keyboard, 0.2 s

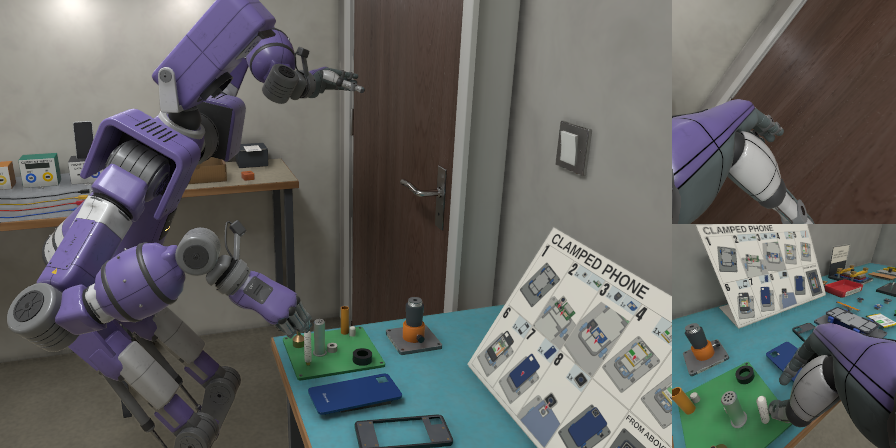R -72 556 992, 34 83 44, 79 0 -62, 11, tips 15 28 124, 15 65 125, 6 44 74, -10 40 66. L 51 217 1601, 97 22 14, 12 10 -99, 96, tips 15 12 123, 21 -106 124, 4 -106 125, -13 -107 122. Base. Camera 664, 0 35 94, 100 0 0

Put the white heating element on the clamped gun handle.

R> f8 w2
